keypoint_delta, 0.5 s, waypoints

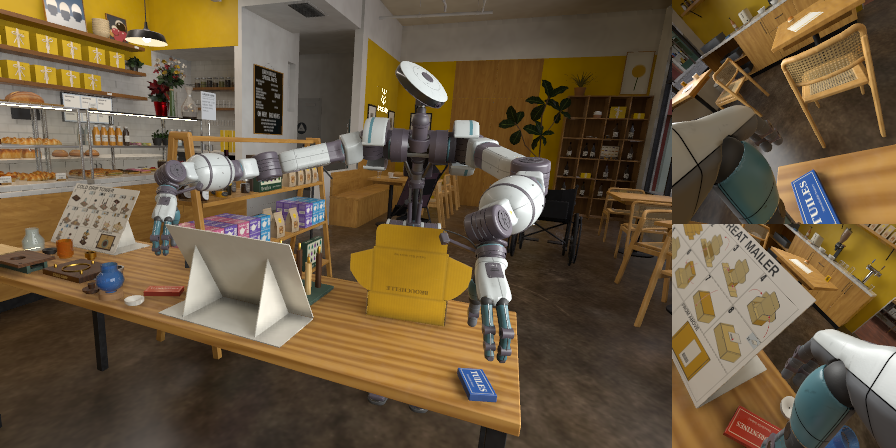R -535 364 1261, 0 100 -1, 8 -1 -100, 84, tips 21 6 153, 30 110 155, 6 110 155. L 336 402 794, -1 100 0, 4 0 100, 119, tips 21 15 151, 30 -131 153, 6 -132 153. Base. Camera 530, 1 21 98, 100 -4 0

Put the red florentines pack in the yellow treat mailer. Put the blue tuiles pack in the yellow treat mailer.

R498546498500500493499501509t500504500i500497500m500497500 L500554499501501498500500498t500500500i500500499m500500500 B500500500
